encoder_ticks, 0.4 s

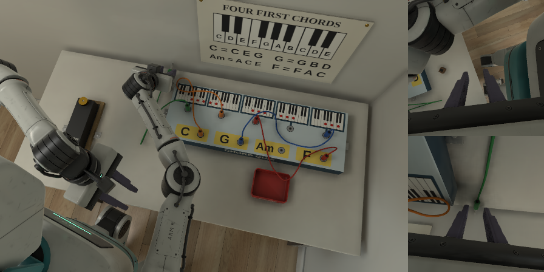R joints 74 -12 -81 45 37 -61 57, 692 107 32, 66 10 -75, -15 99 0, 36. L joints 103 15 -71 121 -70 85 22, 251 -51 222, -4 -30 -95, -100 -3 6, 36. Torso joints 256. Base. Camera 246 -295 994, 28 18 -94, 45 -89 -3
2895,1912,1130,2559,2465,1351,2693,36,3222,2223,1245,3420,1247,3019,2299,36,256,0,0,2048

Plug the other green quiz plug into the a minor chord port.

2876,1905,1123,2538,2449,1375,2697,36,3221,2224,1245,3420,1247,3019,2298,36,256,0,0,2048
